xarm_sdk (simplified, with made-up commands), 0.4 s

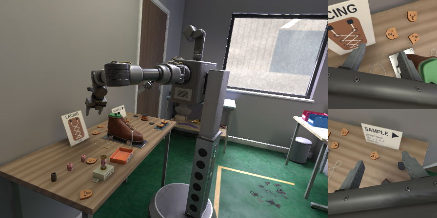R 577 -71 257, 51 43 -74, 65 -76 0, 76. L 505 475 186, 50 -19 -85, -34 -94 1, 66. Base. Camera -401 1191 544, 47 -84 -26, -85 -51 9
right.set_servo_cartesian([577.2, -70.7, 256.8, -180.0, -42.0, 40.2])
right.set_gripper_position(590)
left.set_servo_cartesian([504.8, 474.9, 186.3, 179.7, -32.2, -19.9])
left.set_gripper_position(509)
base.move(0.0, 0.0, 0.0)

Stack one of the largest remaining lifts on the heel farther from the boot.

right.set_servo_cartesian([577.3, -71.0, 256.7, -180.0, -42.0, 40.2])
left.set_servo_cartesian([443.7, 555.2, 139.0, 180.0, -30.5, -2.6])
